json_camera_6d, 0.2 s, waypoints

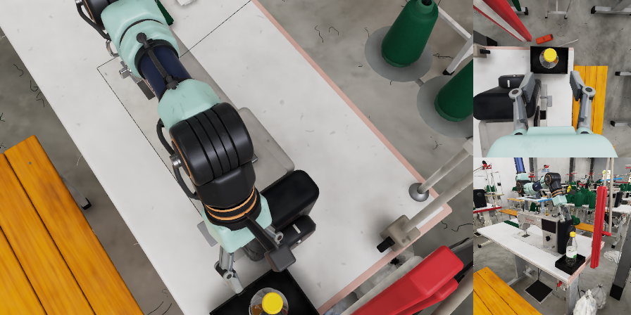R 25 153 644, 22 72 66, -79 53 -31, 60. Base. Camera 1705, 0 -39 -92
{"arm": {"position": [0.025, 0.153, 0.644], "rotation": [0.574, 0.448, -0.686, -0.788, 0.530, -0.313], "gripper": 0.060}, "base": [0.000, 0.000, 0.000]}

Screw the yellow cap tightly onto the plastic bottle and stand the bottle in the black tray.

{"done": true}
